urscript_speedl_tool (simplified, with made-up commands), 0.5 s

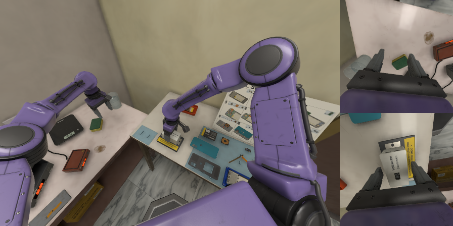R 9 569 349, 0 100 0, -49 0 -87, 78. L -388 498 458, 0 100 1, -49 0 -87, 65. Base. Head -18 48. Camera 628, 0 74 67, 100 0 0

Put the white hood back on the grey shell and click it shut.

right: speedl(in_tool([0.012, 0.000, -0.085, 0.00, 0.00, 0.00]), a=5)
right: rq_move(43)
left: speedl(in_tool([0.000, 0.000, 0.000, 0.00, 0.00, 0.00]), a=5)
left: rq_move(80)
set_base([0.000, 0.000, 0.000])
set_head([0.00, 0.00])
